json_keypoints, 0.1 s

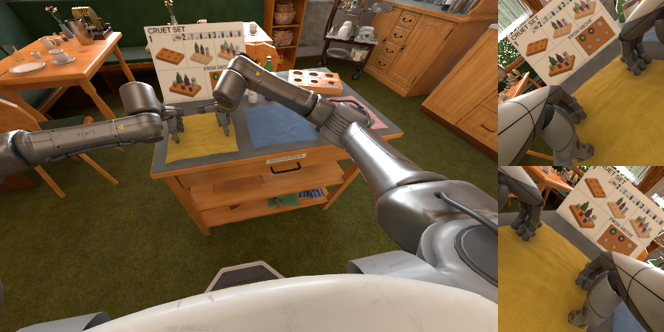R 680 -2 819, 1 0 -100, 99 14 1, 45, tips 13 14 134, 25 75 135, 6 75 135, -11 75 131. L 670 175 819, 2 0 -100, -100 3 -2, 45, tips 13 -15 134, 25 -76 136, 6 -75 135, -11 -76 131. Base. Camera 128 -12 1253, 61 -10 -79, -17 -99 0
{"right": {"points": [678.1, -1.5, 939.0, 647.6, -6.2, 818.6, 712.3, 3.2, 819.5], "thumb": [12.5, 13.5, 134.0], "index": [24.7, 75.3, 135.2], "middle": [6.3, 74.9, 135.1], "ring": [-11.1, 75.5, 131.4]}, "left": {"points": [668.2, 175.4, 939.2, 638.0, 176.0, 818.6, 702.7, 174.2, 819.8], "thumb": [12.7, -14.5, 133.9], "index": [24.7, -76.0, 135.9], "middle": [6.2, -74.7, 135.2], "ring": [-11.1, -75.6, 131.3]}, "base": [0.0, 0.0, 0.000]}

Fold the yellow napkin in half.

{"right": {"points": [678.4, -1.7, 936.0, 657.7, -4.9, 815.5, 704.5, 1.8, 816.6], "thumb": [13.5, 20.5, 134.0], "index": [24.7, 71.3, 135.3], "middle": [6.3, 69.9, 135.1], "ring": [-11.1, 70.5, 131.4]}, "left": {"points": [668.1, 175.3, 936.9, 644.0, 175.6, 816.4, 697.1, 174.2, 817.5], "thumb": [13.7, -21.1, 133.9], "index": [24.7, -69.1, 134.9], "middle": [6.2, -69.7, 135.2], "ring": [-11.1, -70.6, 131.3]}, "base": [0.3, -0.2, 0.000]}
